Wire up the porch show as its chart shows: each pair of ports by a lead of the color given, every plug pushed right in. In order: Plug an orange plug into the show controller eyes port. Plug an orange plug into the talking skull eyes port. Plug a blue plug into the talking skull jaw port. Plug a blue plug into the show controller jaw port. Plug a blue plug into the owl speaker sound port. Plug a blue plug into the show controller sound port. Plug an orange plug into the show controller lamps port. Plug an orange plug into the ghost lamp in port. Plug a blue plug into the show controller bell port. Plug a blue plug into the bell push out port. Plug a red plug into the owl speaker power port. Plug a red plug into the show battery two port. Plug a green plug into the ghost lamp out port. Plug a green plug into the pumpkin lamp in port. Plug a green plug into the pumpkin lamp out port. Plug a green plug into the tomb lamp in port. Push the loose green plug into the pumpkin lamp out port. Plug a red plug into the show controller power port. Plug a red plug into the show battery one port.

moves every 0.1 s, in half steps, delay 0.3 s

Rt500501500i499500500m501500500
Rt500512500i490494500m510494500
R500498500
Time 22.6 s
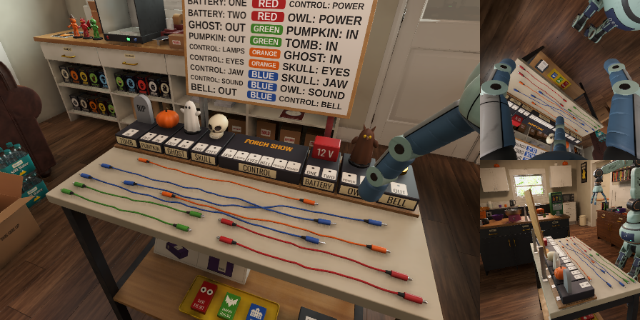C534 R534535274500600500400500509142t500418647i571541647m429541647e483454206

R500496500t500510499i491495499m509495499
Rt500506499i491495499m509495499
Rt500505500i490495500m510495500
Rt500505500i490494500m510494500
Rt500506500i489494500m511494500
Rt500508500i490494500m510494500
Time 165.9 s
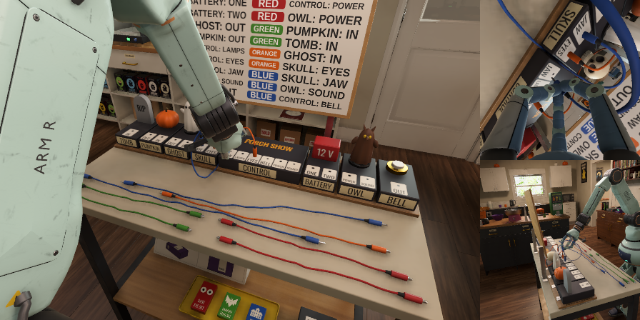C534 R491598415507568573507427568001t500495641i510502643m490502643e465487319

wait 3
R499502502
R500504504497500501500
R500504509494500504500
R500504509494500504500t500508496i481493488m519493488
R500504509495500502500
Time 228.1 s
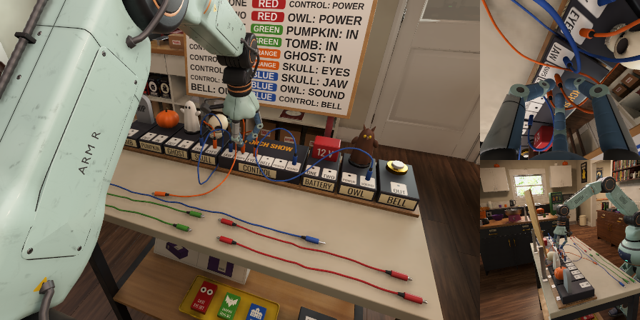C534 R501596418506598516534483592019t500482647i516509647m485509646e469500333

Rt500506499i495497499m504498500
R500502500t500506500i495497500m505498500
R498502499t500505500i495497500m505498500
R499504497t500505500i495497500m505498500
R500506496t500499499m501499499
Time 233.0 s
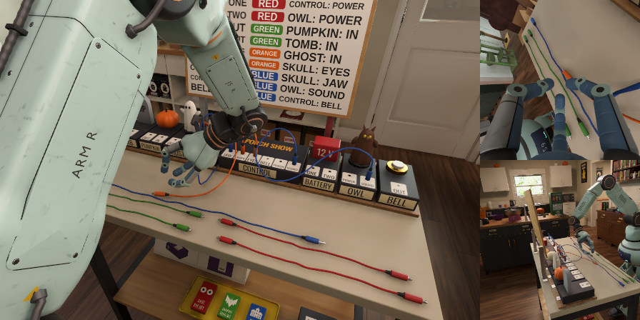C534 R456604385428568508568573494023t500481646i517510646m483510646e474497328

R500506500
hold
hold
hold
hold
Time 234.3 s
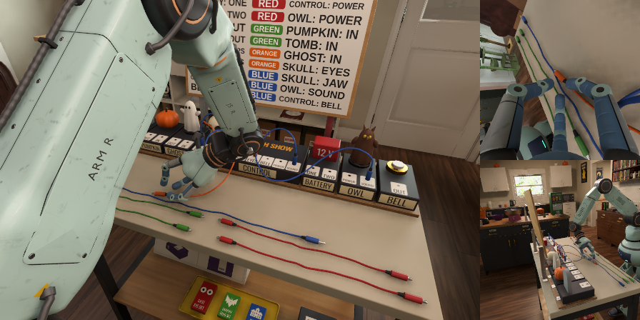C534 R454612385426567510566574492023t500481646i517510646m483510646e475501333

R490504502
R489502504
R490502502
R490502502500498500500
R490504502
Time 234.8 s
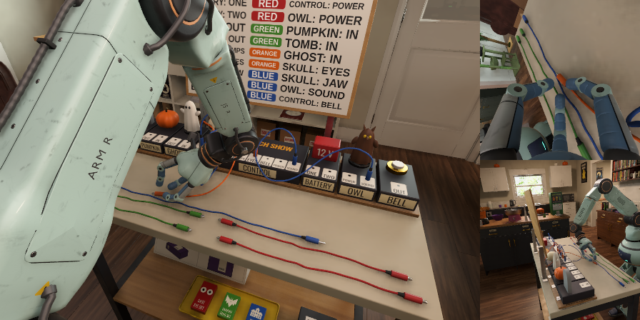C534 R451613385426567509566574492023t500481646i517510646m483510646e474502333

R490504502
R490506502
R493508501
R496508500
R497510501
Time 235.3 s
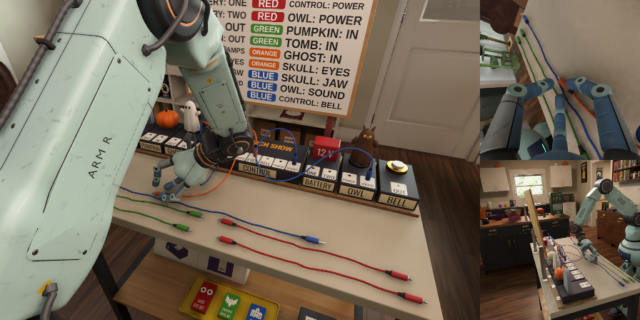C534 R449614386426567508566574493023t500481646i517510646m483510646e473502334

R497510501
R497510501
R497512501
R500498500
Ri500502501m500505502
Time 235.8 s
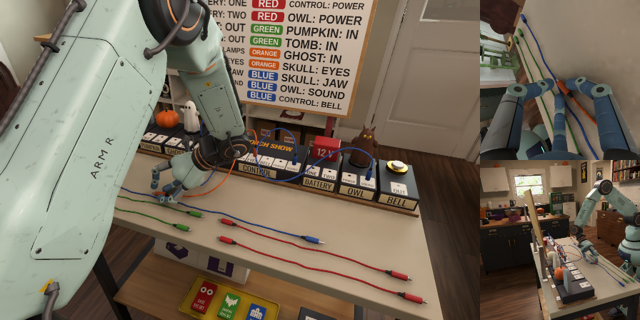C534 R447616386426567508566574493022t500481646i517510646m483508646e473504336

Ri500501501
hold
hold
Rm499504501
Rt500501500i499499499m501501500
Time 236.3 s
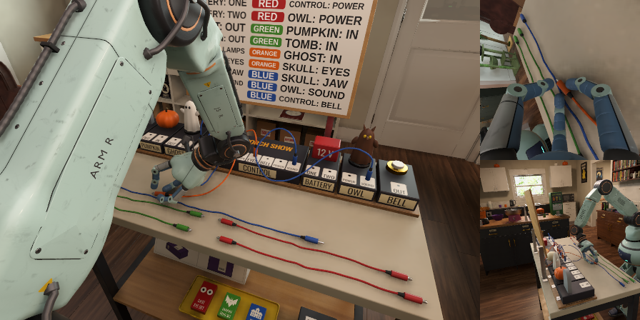C534 R447616386426567508566574493022t500481646i517510646m484508646e473504336

R499502502t500505498i493495496m507497497
Rt500501500i498499500m501500500
R500502500t500506498i493496497m507497497
Rt500499501i502501502m498502502
Rt500501500i498499500m502499500
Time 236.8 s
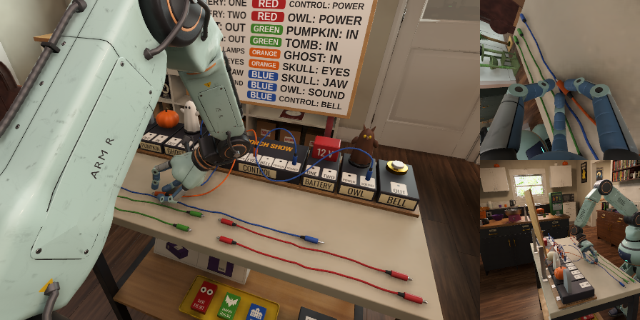C534 R447616386426567508566574493015t500483645i513507645m487507645e473504336

Rt500505498i493496497m507496497
R500504500t500513494i484491490m516491491
R500506500t500511495m514492491
R500508500t500509494i482492488m518492488
R500506500t500504497i485495491m515495491
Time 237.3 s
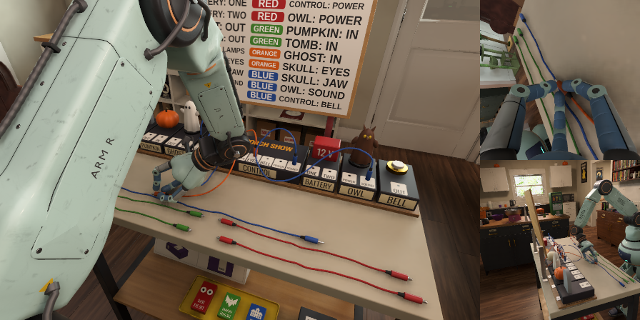C534 R447617386426567508566574493007t500488644i510505644m490504644e473504336

R498506499t500501500i490499495m510499495
Rt500502499i488498494m512499494
Rt500508495i481494488m519495488
Rt500509495
hold
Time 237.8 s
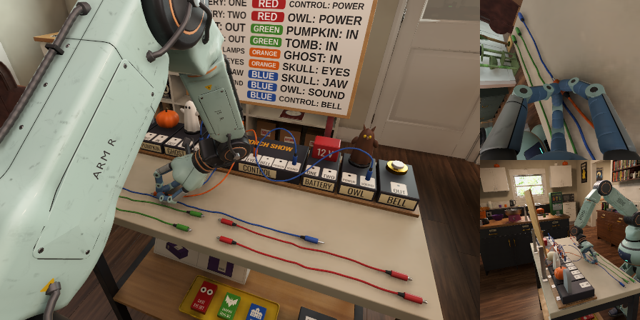C534 R447618386426567508566574493003t500492642i510500643m490500643e473505336

hold
R498482504502496495500
R498462505506492487500
R495450507512486473500
R495448507518480460500
R495446507519478456500
R496448509519478456500
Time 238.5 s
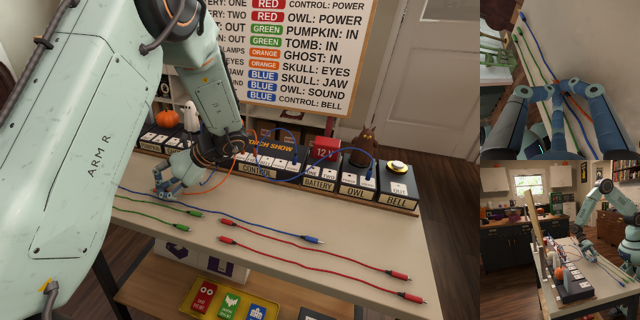C534 R447614387429570508570571497002t500494641i510501643m490501643e471501334

R496450514520478454500i481494488
R494452519520476454500
R491458526521476457500
R492464534521478457500
R492472538520478454500
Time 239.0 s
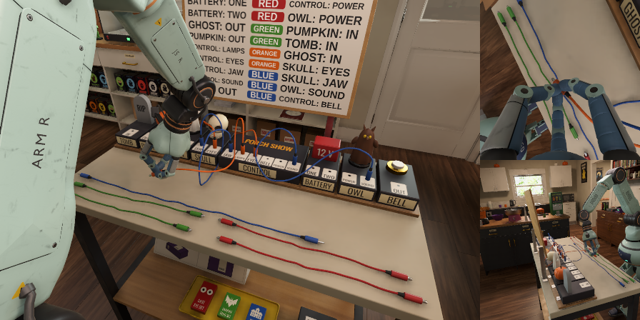C534 R447601389461591511590536523001t500494641i510501643m490501643e459486319

R490478542520478454500
R491486546522476455500
R492492547522476455500
R495496546520478454500
R499500548520478454500
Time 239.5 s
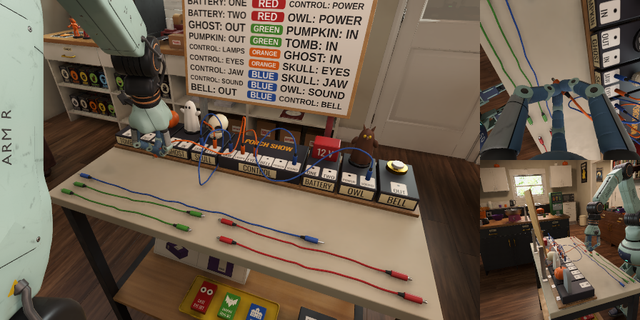C534 R446592399497597524589491545001t500494641i510501643m490501643e451482313

R503506547522478455500
R508512547523476453500
R513520545521478457500
R516524542519482462500
R522528545512488477500
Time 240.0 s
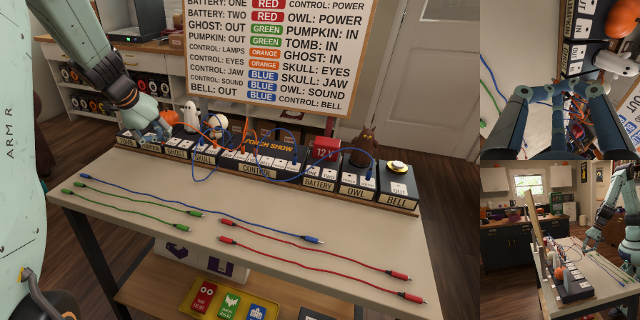C534 R446591413529585545564448557001t500494641i510501643m490501643e445485318

R525530544
R523526536
R518520528
R511512516
hold
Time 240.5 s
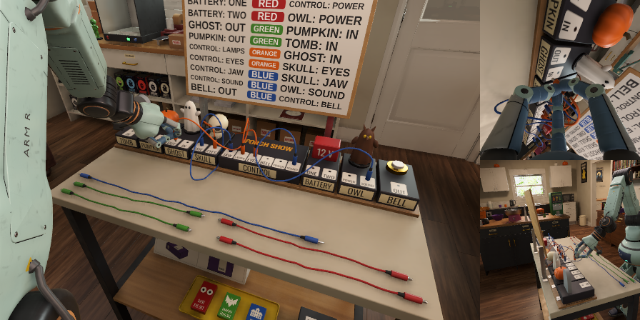C534 R451596426541569560540427556001t500494641i510501643m490501643e441492329

hold
hold
hold
hold
hold
R502500501
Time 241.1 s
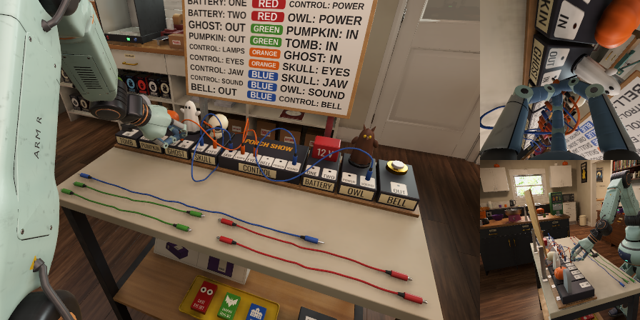C534 R453599429542569560539427556002t500494641i510501643m490501643e442495332

R505502504
R506502507
R508502508501500498500
R508502508
R506504507
R506504507
R506504507
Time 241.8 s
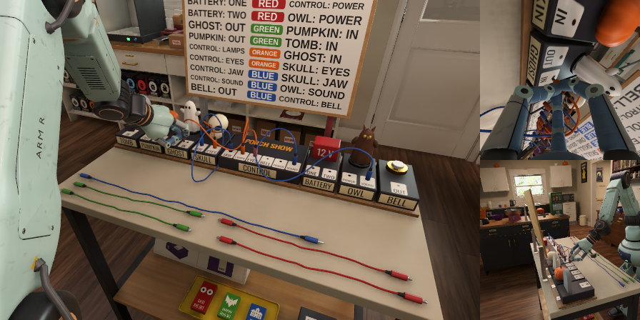C534 R455599431542568560539427556002t500494641i510501643m490501643e442496333

R507506505
R507506503
R505506502
R502506501
R501506498
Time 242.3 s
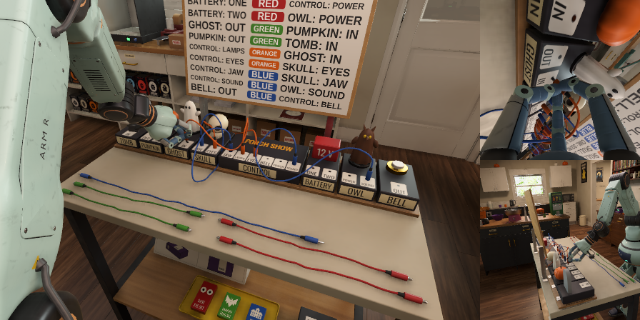C534 R457601433542568560539427556002t500494641i510501643m490501643e443497335

R499506497
R500506500
R500508500
Rt500506496
hold
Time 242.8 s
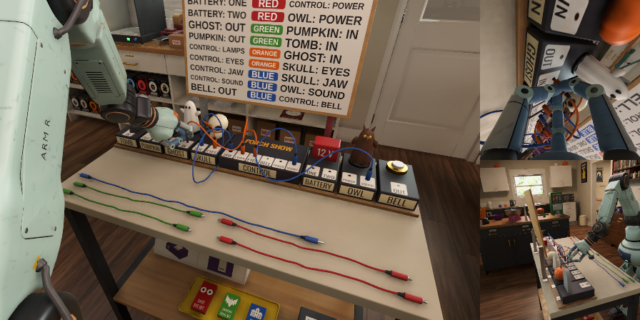C534 R457602432542568560539427556001t500495641i510502644m490501643e443498335

hold
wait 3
R497506501t500509494i477490484m523491484
R497506503t500510493i476490482m524491482
R497508503m525491482
R497510501i476490482
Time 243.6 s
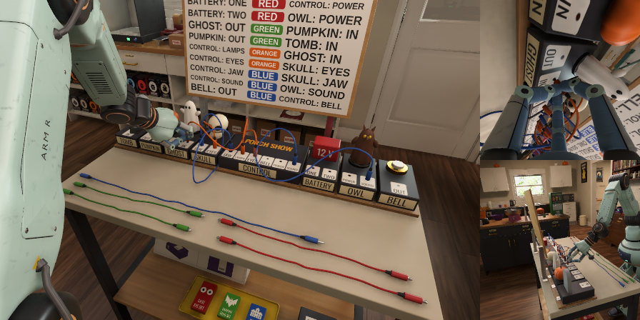C534 R457602432543568560539426556001t500495641i510502644m490501643e443498335

R498510499
R498512499
hold
hold
hold
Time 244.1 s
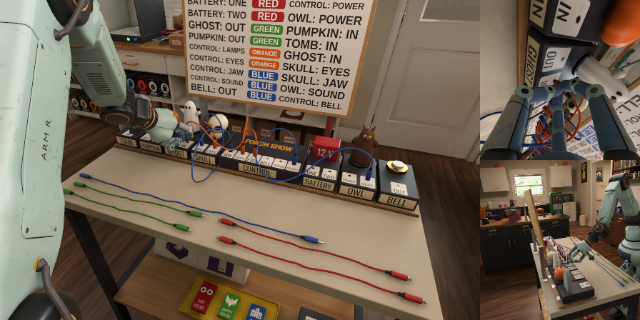C534 R457603433543568560539426555000t500496640i510502644m490501643e442498336

R500504500t500507496i478491485m522491485
R500500500t500499501i488497494m512497494
R499498502t500490505i501504501m499504501
R500496500497500501500t500487506i506507503m494507503
R502490501486498507500i507508503m493508503
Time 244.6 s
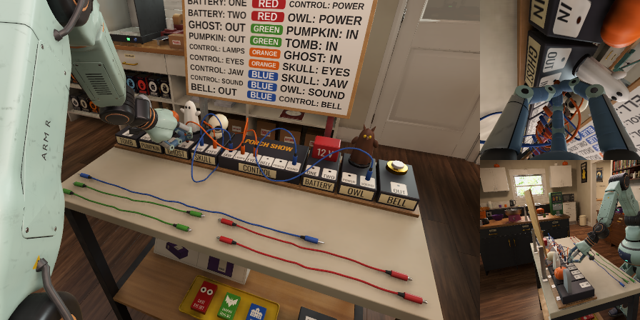C534 R456603433543568560539426556001t500495641i510502644m490501643e442498336

R504486502475494513500t500495502m495507503
R505484504470492518500i502502501m499503501
R502484505470490519500
R502484505468490519500m501499500
R503486503468490519500
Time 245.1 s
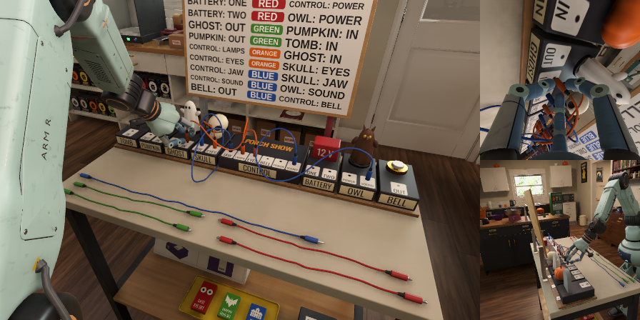C534 R457601433536578552542437565021t500482647i516509647m484510647e444497334

R502488505468490519500
R503488508470490519500
R506492511470492518500
R509494510474492515500
R504498506485494509500
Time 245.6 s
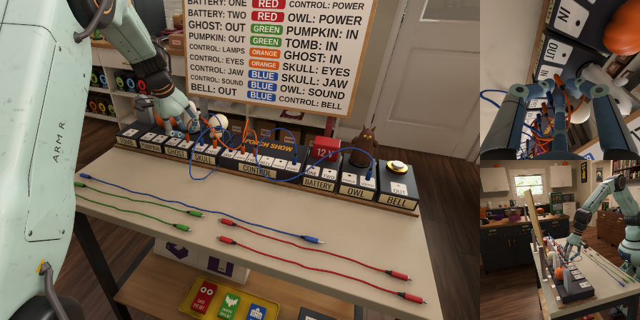C534 R457597433517594529544466583020t500482647i516510647m485509647e449499337

Rm499501500
R500500500
hold
hold
hold
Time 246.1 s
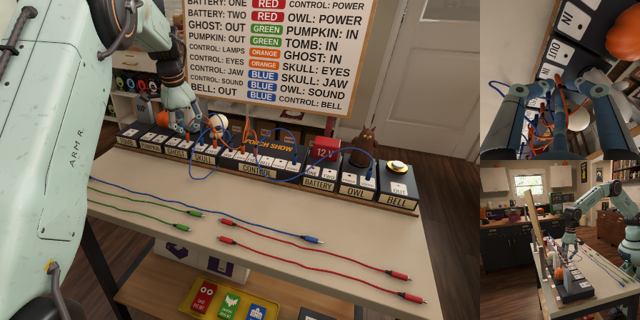C534 R458596435508599515542483589020t500482647i516510647m485509647e451506343

Rm499501500
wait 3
R502500501m499500500
R504502502t500506500i495497500m504498500
hold
R501502503t500506500i495497500m505498500
Rt500506500i495497500m505498500
R500500500t500506500i495497500m505497500
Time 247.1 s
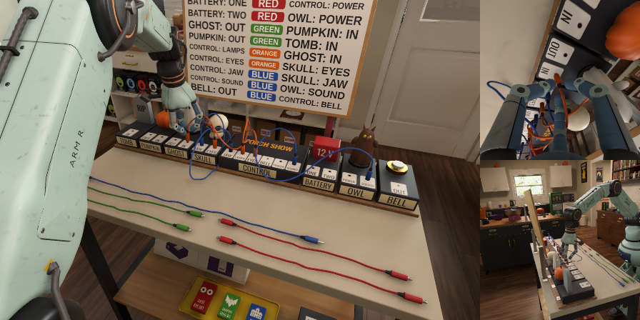C534 R458596435508599515542483589016t500485647i514508647m486508647e451507343

Rt500506500i495497500m505497500
Rt500501499i499499499m505497499
R500502500m506496499
R498504499t500506497i494496497m504497497
R497504497t500510496i489494495m508495495
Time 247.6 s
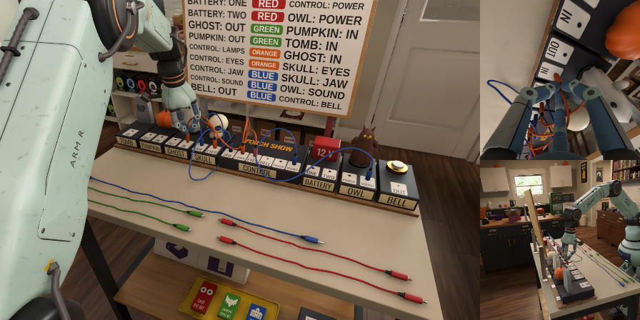C534 R458596435508599515542483589003t500492648i509505648m491505648e451507343

R497506497t500512495i485492492m511493492
R499510497
R498514495
R498518495
R498522495
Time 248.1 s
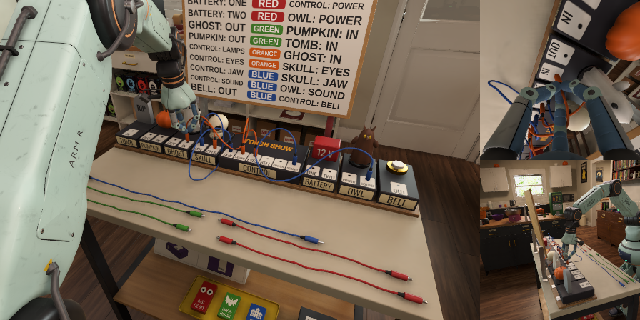C534 R458596435508598516542482589001t500493647i509505647m493505647e451506343

R499524497
R499526497
R499524497
R499528497497500501500
R499528497
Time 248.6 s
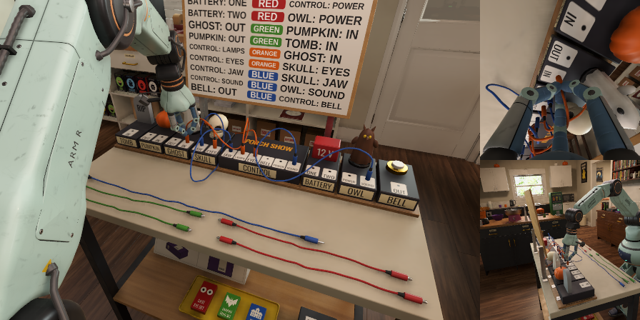C534 R458598434508598516542482589001t500494647i508506647m493505647e451506343

hold
hold
R498518499t500507496i488491493m510492494
R498510499t500499498i496496496m503497497
R497506501t500490500i505501499m494502499
R498500499t500487500i508503500m491504500
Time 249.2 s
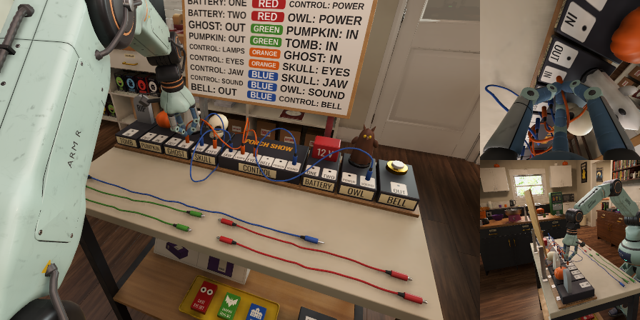C534 R457598433508598517542482589001t500495646i509507647m493506647e451506343

R495490491t500488501i509504501m491504501
R492484483t500494501i505503501m493504501
R487480470t500499500m495503501
R481476459m498501500
R476466446m501499500
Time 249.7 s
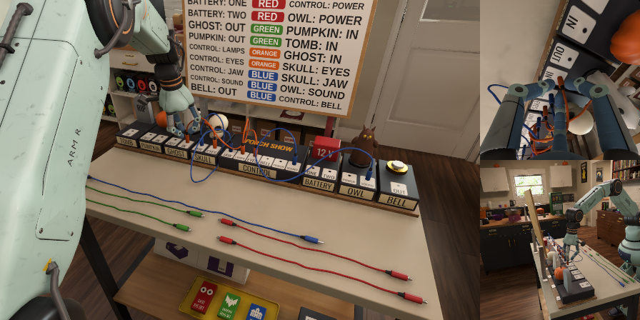C534 R457597432507599515542483589021t500481646i516509647m484509646e451505342

R471456441m502499500
R464448447497502501500m502499500
R457450455496506505500
R448462464488520517500
R441478470482532527500
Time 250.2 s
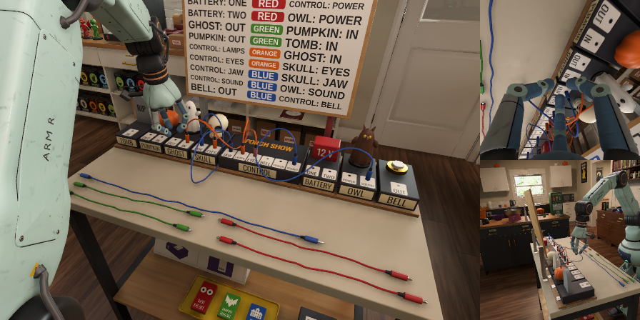C534 R450588420507598516542483589023t500481646i517510647m483510647e449494331

R435494480481538533500
R430508485480540535500
R429516486478538534500
R429516488481538533500
R429518488481540533500
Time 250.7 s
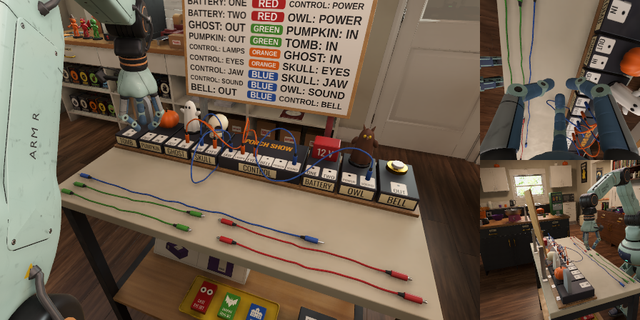C534 R434581411490599505565503576022t500481646i517510647m483510647e448490326

R431518489480540535500
R431522489480540535500
R433526488481540533500
R438536488481540533500
R446548489482538536500
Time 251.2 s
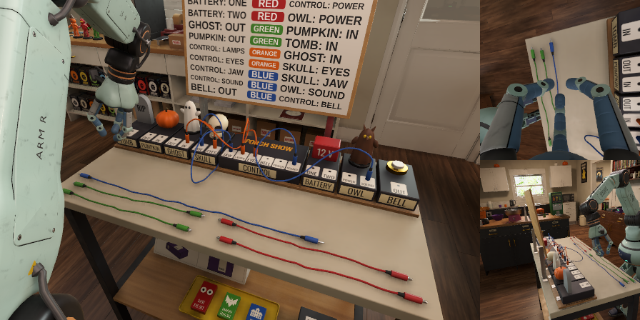C534 R413585407460591496581537545022t500481646i517510647m483510647e447493330

R462564492482540536500
R476574494482538531500
R486574496485530524500
R492566499490520517500
R496554498496512509500
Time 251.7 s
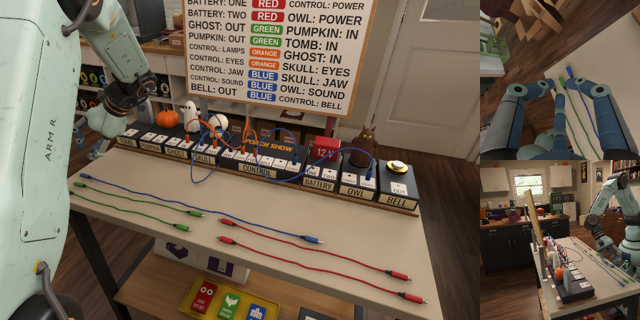C534 R398598404433574502574567506022t500481646i517510647m483510647e447497334

R496542498
R496524498
hold
hold
hold
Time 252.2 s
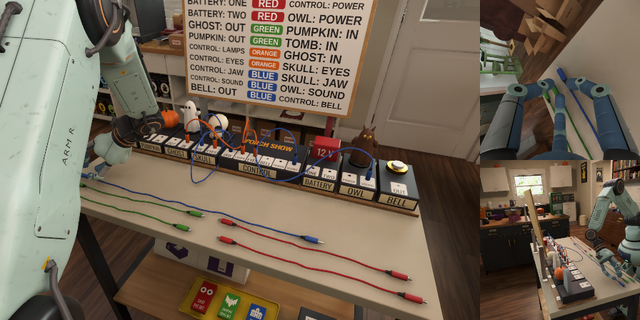C534 R396612404426567507567574493022t500481646i517510647m483510647e448505342

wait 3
R497500501
R493502501
R490504502500498500500
R489504504
R489502504
R490502502
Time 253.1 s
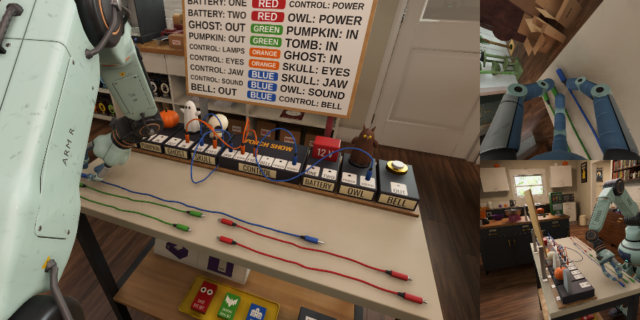C534 R395613404426567507567574493022t500481646i517510647m483510647e447506343

R490502502500498500500
R490504502
R489504504
R489502504
R490504502
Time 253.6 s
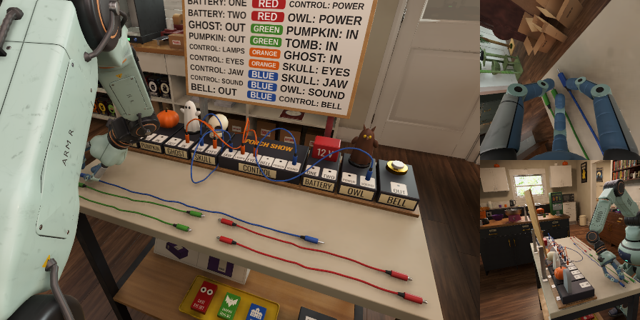C534 R392613405426567506567574494022t500481646i517510647m483510647e446507344

R491506500500498500500
R493508501
R495510502
R497510501
R497510501
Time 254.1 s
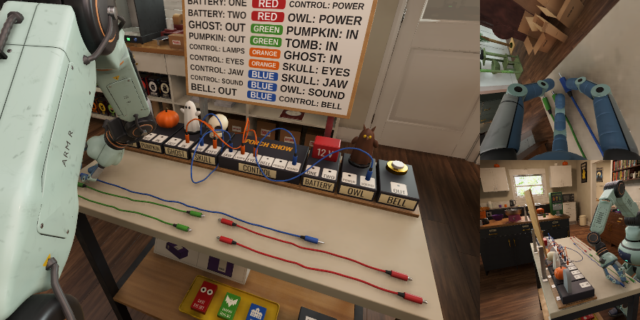C534 R389615406426567505567574495022t500481646i517510647m483510647e444508345

R498510499
R498512499i500501500
R500498500
hold
hold
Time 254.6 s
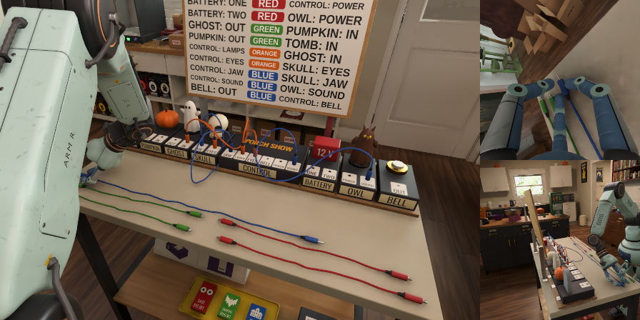C534 R389617406426567505567574495021t500481646i516508646m484509646e444510346

hold
hold
hold
R500502500t500501500i499499500m502499499
Rt500506498i492496497m509495496
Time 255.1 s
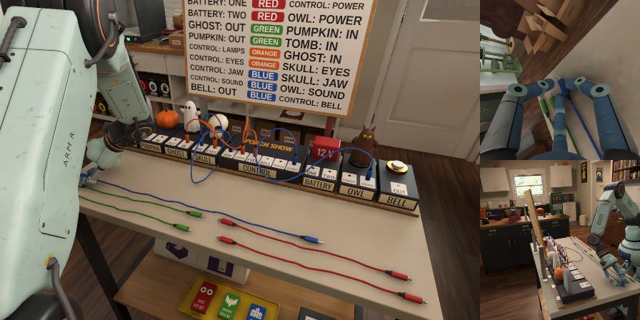C534 R389617406426567505567574495021t500481646i516509646m484509646e444510346

Rt500512495i485492492m516491492
Rt500514493i482490489m518490489
R500502500t500508496i488494493m512494493
R500504500t500506496i484494490m515495490
R500506500t500501500i490498495m510498495
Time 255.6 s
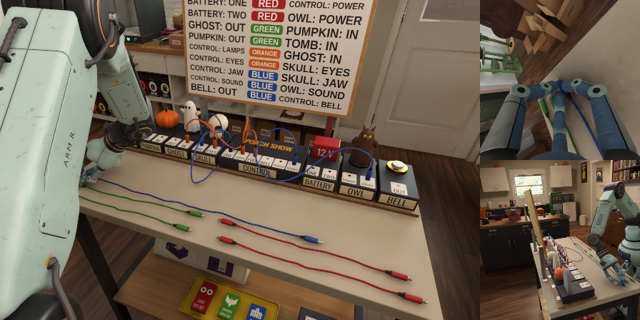C534 R389617406426567505567574495005t500490643i511504644m490503643e444510346

R500508500t500494503i498502500m502503500
R500506500t500491504i501505501m498505502
R500506500t500493503i501505502
Rt500502499i494501498m506501498
Rt500512494i485495492m515496492
